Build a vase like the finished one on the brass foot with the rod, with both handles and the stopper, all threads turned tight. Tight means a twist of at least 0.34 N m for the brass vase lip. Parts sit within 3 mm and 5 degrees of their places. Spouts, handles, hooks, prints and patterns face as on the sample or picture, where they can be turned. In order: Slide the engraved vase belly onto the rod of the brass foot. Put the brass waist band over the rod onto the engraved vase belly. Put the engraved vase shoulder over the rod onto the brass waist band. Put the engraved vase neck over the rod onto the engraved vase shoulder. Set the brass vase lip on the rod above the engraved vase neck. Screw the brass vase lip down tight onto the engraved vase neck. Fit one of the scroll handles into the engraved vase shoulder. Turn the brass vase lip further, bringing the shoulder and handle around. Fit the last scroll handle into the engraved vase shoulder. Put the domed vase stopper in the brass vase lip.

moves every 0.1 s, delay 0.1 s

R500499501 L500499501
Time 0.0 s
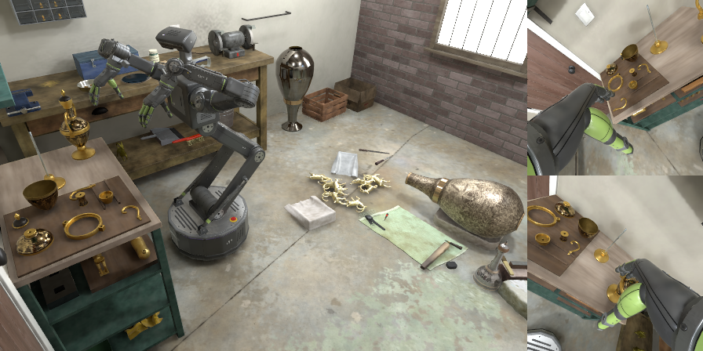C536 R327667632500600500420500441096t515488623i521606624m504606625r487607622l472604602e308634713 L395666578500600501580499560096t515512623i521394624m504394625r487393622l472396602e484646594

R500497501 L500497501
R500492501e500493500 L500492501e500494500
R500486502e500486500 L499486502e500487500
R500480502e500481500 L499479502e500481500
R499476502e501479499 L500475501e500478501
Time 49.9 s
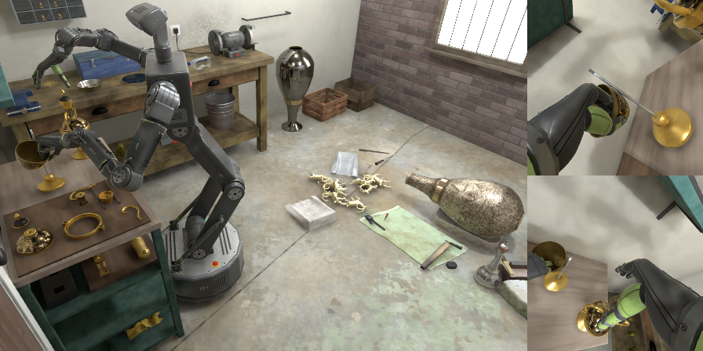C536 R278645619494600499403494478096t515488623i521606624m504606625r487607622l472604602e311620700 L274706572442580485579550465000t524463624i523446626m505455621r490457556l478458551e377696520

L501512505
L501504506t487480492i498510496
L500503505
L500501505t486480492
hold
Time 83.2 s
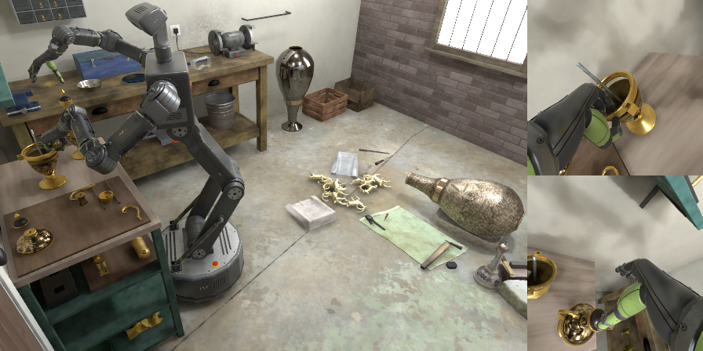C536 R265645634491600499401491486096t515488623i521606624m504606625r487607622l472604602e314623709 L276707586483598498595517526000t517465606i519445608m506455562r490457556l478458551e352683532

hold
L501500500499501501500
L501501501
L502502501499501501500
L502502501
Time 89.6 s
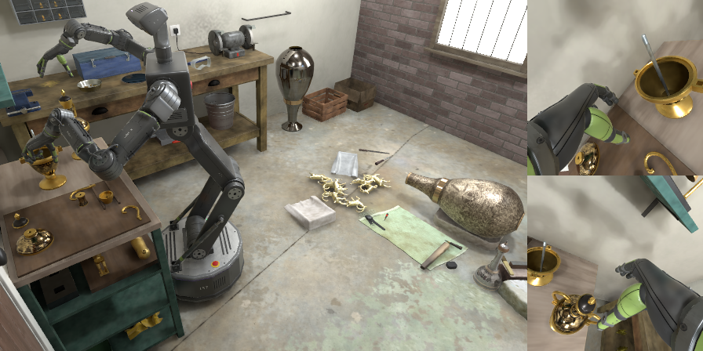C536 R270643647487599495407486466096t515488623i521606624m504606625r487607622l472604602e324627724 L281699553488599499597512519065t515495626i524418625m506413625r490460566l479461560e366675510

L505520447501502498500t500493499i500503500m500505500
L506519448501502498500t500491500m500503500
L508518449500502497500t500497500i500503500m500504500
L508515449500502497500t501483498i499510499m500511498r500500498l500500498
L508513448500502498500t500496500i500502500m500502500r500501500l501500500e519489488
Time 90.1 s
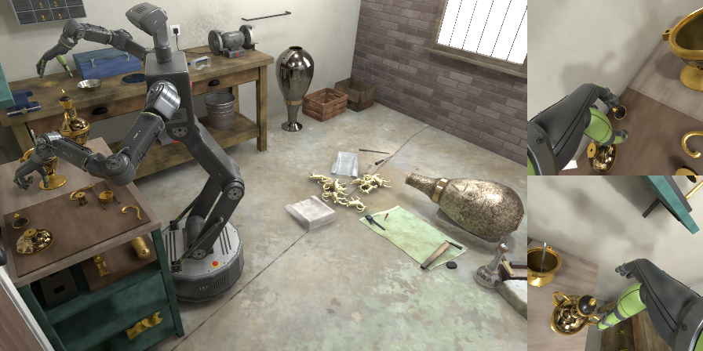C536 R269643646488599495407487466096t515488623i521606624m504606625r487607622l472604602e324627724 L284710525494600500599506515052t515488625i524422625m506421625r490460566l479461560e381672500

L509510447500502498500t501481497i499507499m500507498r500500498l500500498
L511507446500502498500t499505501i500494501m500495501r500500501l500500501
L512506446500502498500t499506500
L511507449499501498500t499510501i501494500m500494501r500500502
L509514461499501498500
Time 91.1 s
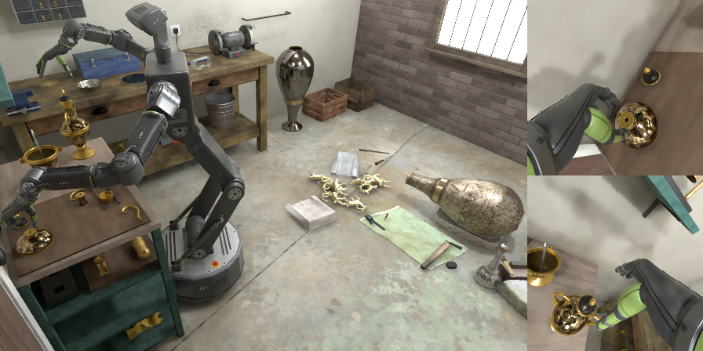C536 R269643646488599495407487467096t515488623i521606624m504606625r487607622l472604602e324627724 L291722486501600500600499510049t515485624i524421625m506421625r490460566l478461560e391667495

L502499501
hold
L501502501
L502506502
L502510503
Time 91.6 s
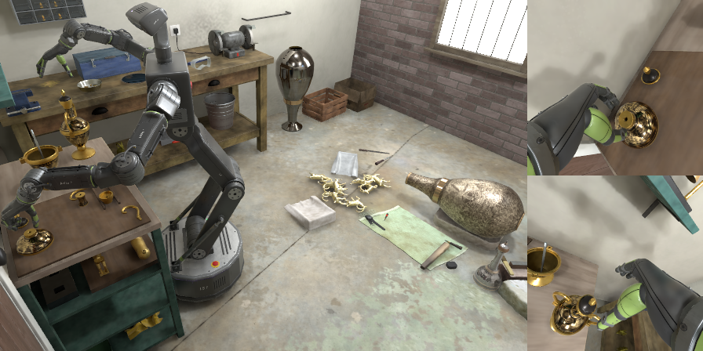C536 R269643646488599495407487466096t515488623i521606624m504606625r487607622l472604602e324627724 L291723486501600500600499510049t515485624i524421625m506421625r490460566l478461560e391667495

L502511502
L501511501
L501511501
L501509501
L501504501500499500500
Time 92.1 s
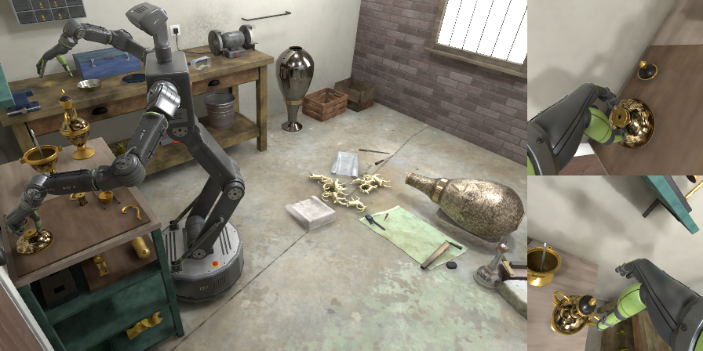C536 R269643646488599495407487467096t515488623i521606624m504606625r487607622l472604602e324627724 L292729487501600500600499510049t515485624i524421625m506421625r490460566l478461560e391670496

hold
hold
Lt500494500i500505500m500505500
hold
Lt500494500i500505500m500505500
Lt500495500i500504500m500505500
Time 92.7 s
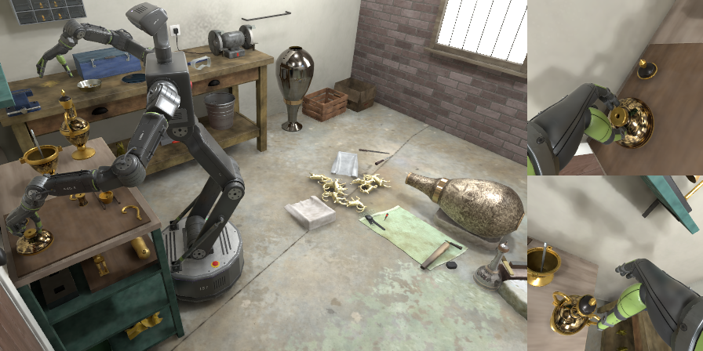C536 R269643646488599495407487466096t515488623i521606624m504606625r487607622l472604602e324627724 L292730487501600500599499511042t515481624i524425625m506425625r490460566l478461560e391670496

Lt500496500i500504500m500505500
Lt500496500i500504500m500505500
Lt500499499i499500500m500501499
Lt501490498i499503500m500504499r500500499l500500499
Lt502482496i499506499m500507498r500500497l501500497
Lt502478494i499510498m500510497
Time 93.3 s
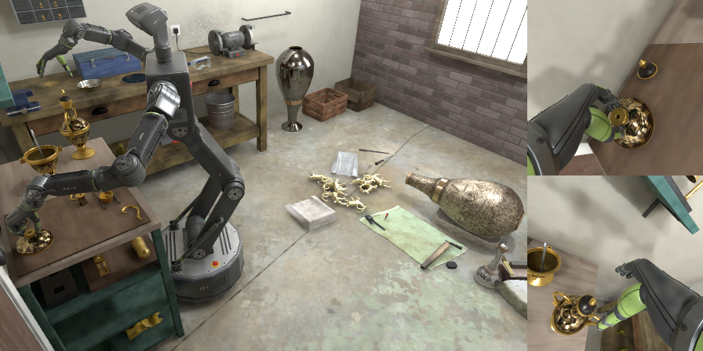C536 R269643646488599495407487466096t515488623i521606624m504606625r487607622l472604602e324627724 L292730487501600500599499511034t515478624i523428625m506429625r490460566l478461559e391670496

L501495501r500500497l501499497
L501488501t501479494i499511497m500512496r500500497l501499497
L500482501r500500497
L500480501r500500497l500500498
L501484501r500500497l500500498
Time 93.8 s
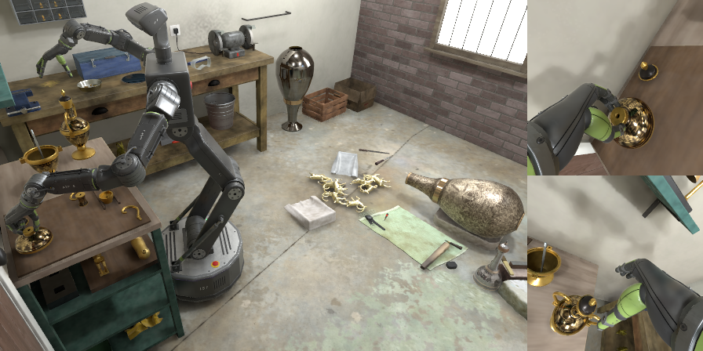C536 R269643646488599495407487466096t515488623i521606624m504606625r487607622l472604602e324627724 L292727487501600500599499511032t515476624i524429625m507429625r490460561l479460555e391669495

L501491501
L501496501r500499498l500499498
hold
hold
Lr499499499l500499499
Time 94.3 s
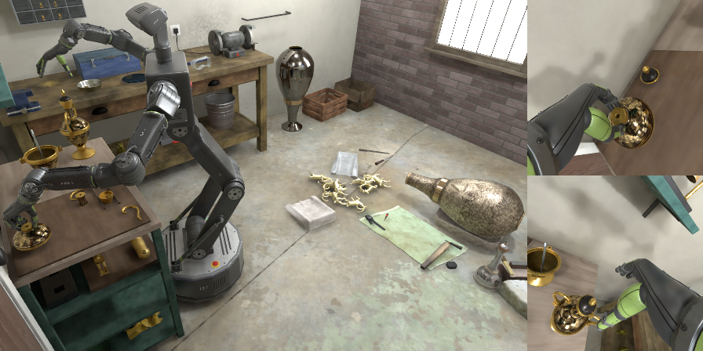C536 R269643646488599495407487466096t515488623i521606624m504606625r487607622l472604602e324627724 L292723487501600500599499511032t515476624i524429625m507429625r491459558l479459552e391668495

hold
L500497502
L500497503r500499499
hold
hold
hold
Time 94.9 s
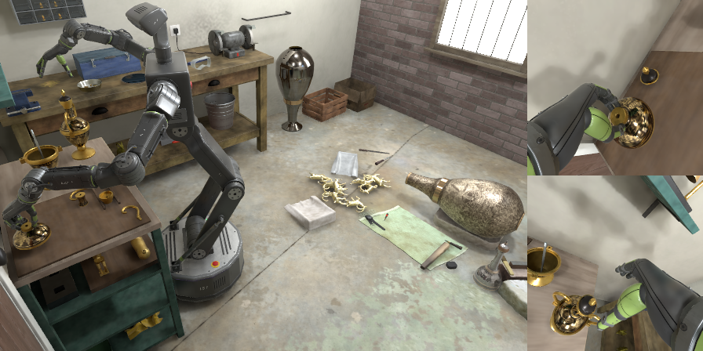C536 R269643646488599495407487466096t515488623i521606624m504606625r487607622l472604602e324627724 L291723487501600500599499511032t515476624i524429625m507429625r490458556l478458551e391668495

L500491506
L499483514
L496478528
L494478539e492496501
L493478545e489497502
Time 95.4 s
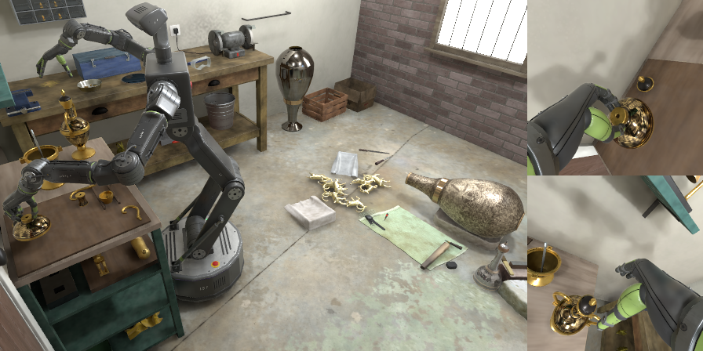C536 R269643646488599495407487466096t515488623i521606624m504606625r487607622l472604602e324627724 L290717495501600500599499511032t515476624i524429625m507429625r490458556l478458551e391667494

L493477544
L493476544
L493472542
L494469540500501500500
L494468538
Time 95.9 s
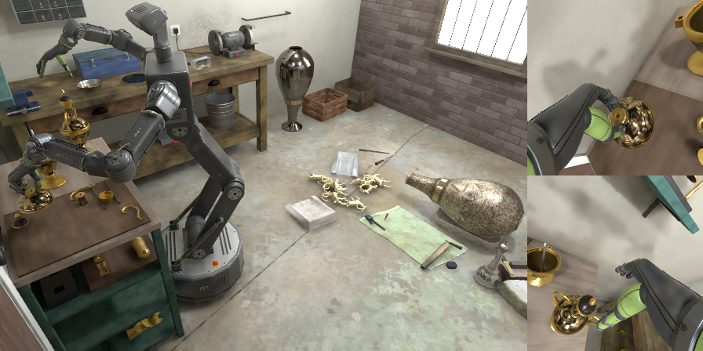C536 R269643646488599495407487467096t515488623i521606624m504606625r487607622l472604602e324627724 L286704518500600500599500511032t515476624i524429625m507429625r490458556l478458551e384666496

L494467537
L494466537
L494465536
L494465535
L494464535
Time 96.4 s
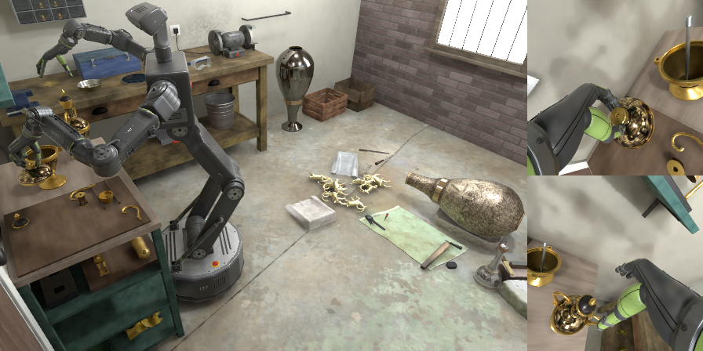C536 R269643646488599495407487467096t515488623i521606624m504606625r487607622l472604602e324627724 L282687537500600499599500510032t515476624i524429625m507429625r490458556l478458551e371664501

L494464535e470483516
L494465534
L493465534
L491468536
L488470537
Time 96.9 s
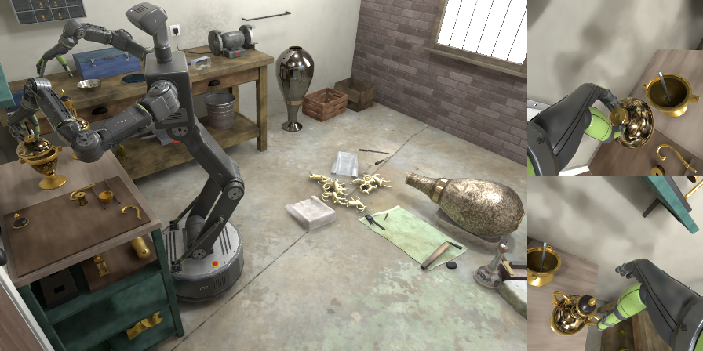C536 R269643646488599495407487467096t515488623i521606624m504606625r487607622l472604602e324627724 L278668556500600499599500510032t515476624i524429625m507429625r490458556l478458551e355655511

L485473539
L483478539
L478487539
L475497536
L478506530
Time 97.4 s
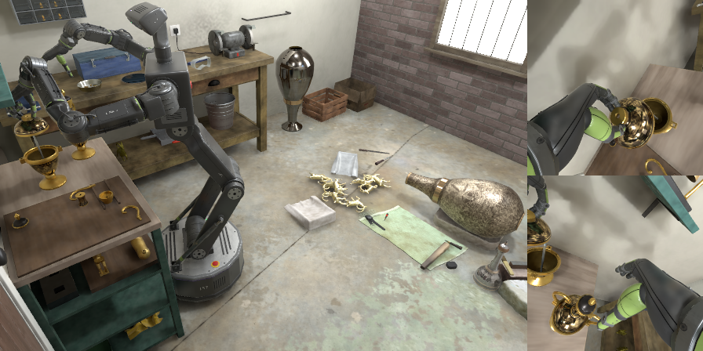C536 R269643646488599495407487467096t515488623i521606624m504606625r487607622l472604602e324627724 L268658577501600499599499510032t515476624i524429625m507429625r490458556l478458551e340646528

L483511523
L491508512
hold
L502499498
hold
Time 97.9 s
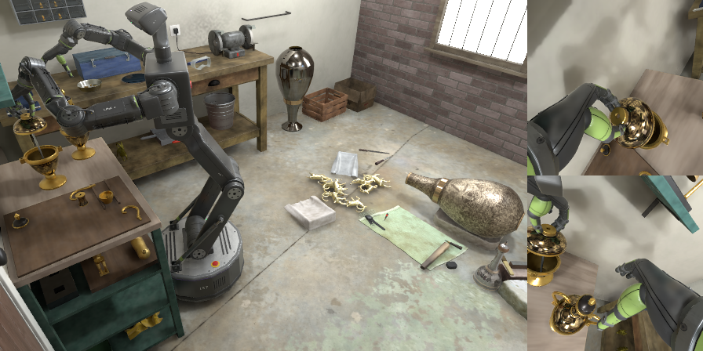C536 R269643646488599495407487467096t515488623i521606624m504606625r487607622l472604602e324627724 L261662586500600499599500510032t515476624i524429625m507429625r490458556l478458551e335646538

hold
hold
L502499499
Lt503479495m499512496r500499499
hold
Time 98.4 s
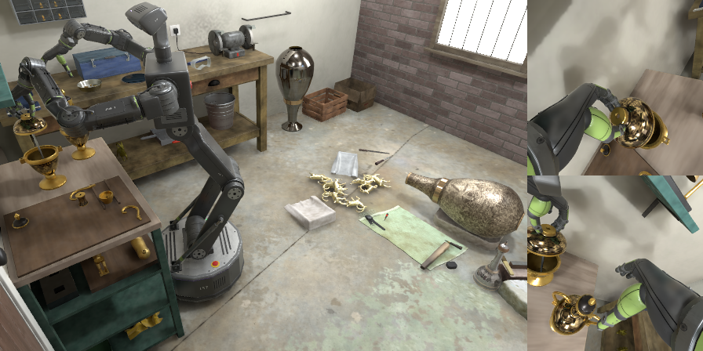C536 R269643646488599495407487466096t515488623i521606624m504606625r487607622l472604602e324627724 L261662585500600499599500510032t515476624i524429625m507429625r490458556l478458551e335646538

hold
hold
L502498498500500501500
L502498497501500502500
L502498496t501478494i499510498
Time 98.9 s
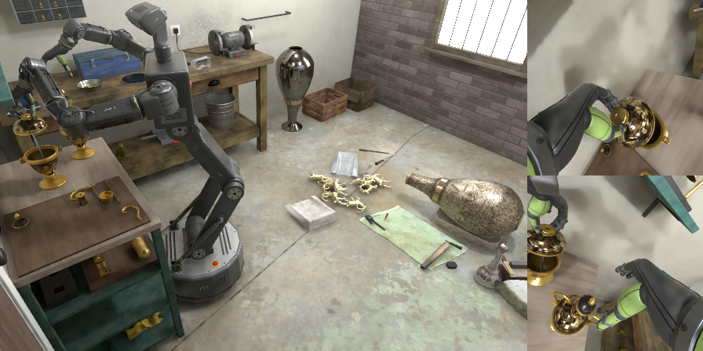C536 R269643646488599495407487467096t515488623i521606624m504606625r487607622l472604602e324627724 L262662585499600499599501510032t516476625i524429625m506430625r490457556l478458551e336647537

L502497496501500502500
L502499498
L502502499
L502504500
L502504499
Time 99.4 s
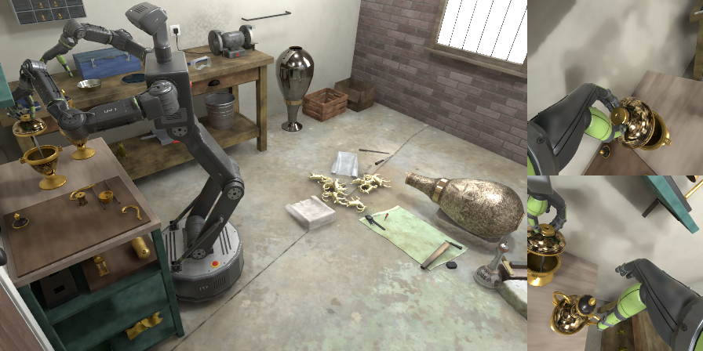C536 R269643646488599495407487466096t515488623i521606624m504606625r487607622l472604602e324627724 L262663584497600500599503510032t516476625i524429625m506430625r490457556l478458551e336648536

L502504499
L502506499e501501498
L502517499t500479494m500511496
L501529499
L501536498
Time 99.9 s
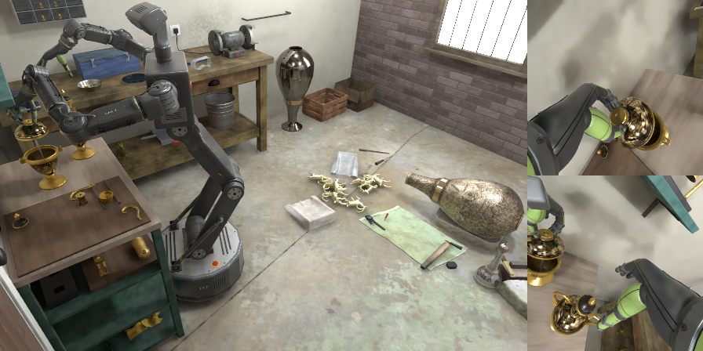C536 R269643646488599495407487467096t515488623i521606624m504606625r487607622l472604602e324627724 L262670584497600500599503510032t515476625i524429625m506430625r490457556l478458551e337650534

L501536499
L502535499
L502535498
L502524497
L502512497
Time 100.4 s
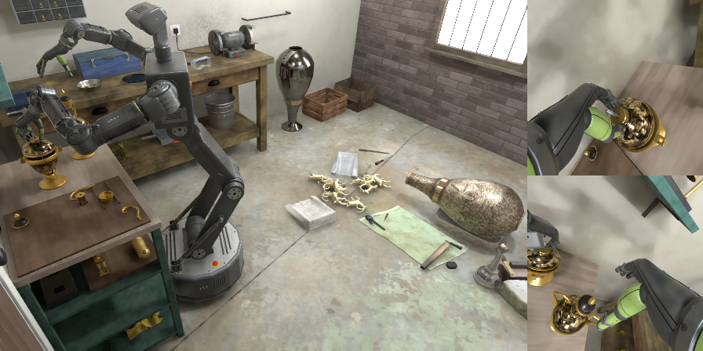C536 R269643646488599495407487467096t515488623i521606624m504606625r487607622l472604602e324627724 L262689584497600501599502510032t515476625i524429625m506430625r490457556l478458551e341662533

L502506498
L502505498
L501503498
hold
hold
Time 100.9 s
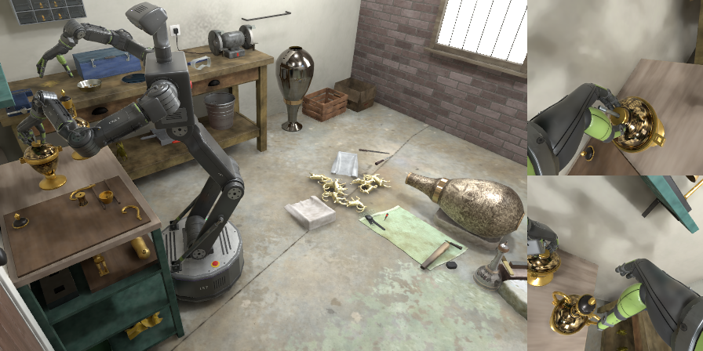C536 R269643646488599495407487467096t515488623i521606624m504606625r487607622l472604602e324626724 L262693584497600501599503510032t515476624i524429625m506430625r490457556l478458551e342665533

hold
Lt500489498i499505499m500506498
Lt500499500i500501500m500501500
Lt500502500i500498500m500498500
Lt500504500i500496500m500496500
Lt500508500i500492500m500492500r500501502l500501501
Lt499508500m500494500r500503503l501503503
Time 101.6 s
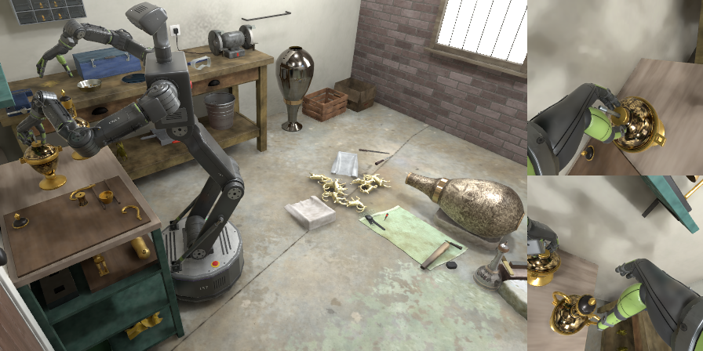C536 R269643646488599495407487466096t515488623i521606624m504606625r487607622l472604602e324627724 L262693584497600500599503510038t516480625i524426625m507426625r490457556l478458551e342665533

Lt500505500i499497500r500502506l500502505
Lt500501500r500501504
Lr500500503l500500502
Lr500500502l501500502
Lr500500502
Lr500500502
Lr500500502l500500502
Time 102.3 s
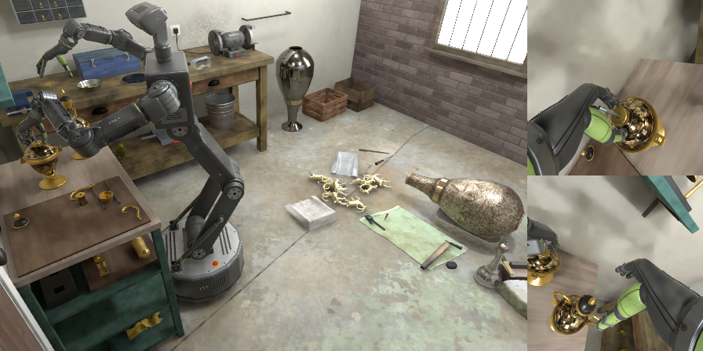C536 R269643646488599495407487467096t515488623i521606624m504606625r487607622l472604602e324627724 L262693584497600500599503510049t515485625i523421625m507421626r490459563l479461557e342665533

L502494499r500500502
L502484499r500500502l500500502
L501482490500503501500t500501500i500499500m500499500e500489492
L499490475500509502500
L498501460500512502500
